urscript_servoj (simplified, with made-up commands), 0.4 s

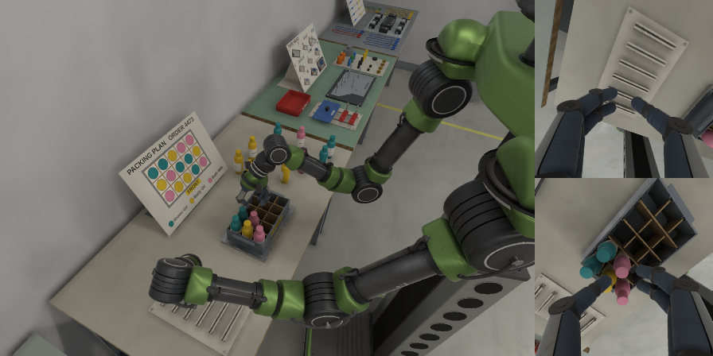R joints -12 10 113 12 -86 161, 541 -102 180, 0 -4 -100, -83 -55 2, 34, tips 0 -26 146, 12 25 146, -12 25 147. L joints 10 31 79 43 -109 98, 639 244 170, 0 -1 -100, 6 -100 1, 19, tips 0 19 145, 12 -17 147, -12 -18 147. Torso joints 694. Base. Camera 411 588 1018, 9 -70 -71, -98 -17 4
right: servoj([-0.2145, 0.1699, 1.9716, 0.2081, -1.4923, 2.8109])
right: rq_move(187)
right: set_thumb([0.000, -0.026, 0.146])
right: set_index([0.012, 0.025, 0.146])
right: set_middle([-0.012, 0.025, 0.147])
left: servoj([0.1685, 0.5384, 1.3820, 0.7477, -1.9021, 1.7177])
left: rq_move(216)
left: set_thumb([0.000, 0.019, 0.145])
left: set_index([0.012, -0.017, 0.147])
left: set_middle([-0.012, -0.018, 0.147])
set_torso([0.694])
set_base([0.000, 0.000, 0.0000])

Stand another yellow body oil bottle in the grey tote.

right: servoj([0.0446, 0.2197, 1.8987, 0.3761, -1.5384, 2.5960])
right: rq_move(186)
right: set_middle([-0.012, 0.025, 0.146])
left: set_middle([-0.012, -0.017, 0.147])
set_base([0.000, 0.000, 0.0003])
